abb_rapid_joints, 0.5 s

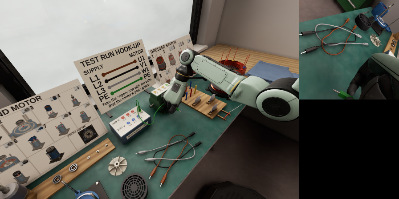R joints 7 20 78 28 -99 -106, 588 21 857, 16 -14 -98, -17 97 -17, 0, tips 22 43 128, 25 67 131, 8 54 76, -13 50 68. Torso joints 751. Camera 272 431 1362, 60 -47 -65, -66 -75 -7
MoveAbsJ [6.9,19.7,78.1,28.3,-98.8,-105.7], vmax, fine, tool0;
g_MoveTo 0.0;
Set_thumb [22.4,43.0,128.2];
Set_index [24.6,67.1,130.7];
Set_middle [7.8,53.6,76.3];
Set_ring [-13.3,50.5,67.7];
Set_torso [750.7];

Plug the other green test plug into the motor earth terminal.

MoveAbsJ [7.1,15.0,89.2,27.5,-94.6,-102.3], vmax, fine, tool0;
Set_thumb [22.9,47.7,126.1];
Set_index [25.6,61.0,127.5];
Set_middle [7.8,53.6,76.2];
Set_ring [-14.3,51.4,67.0];
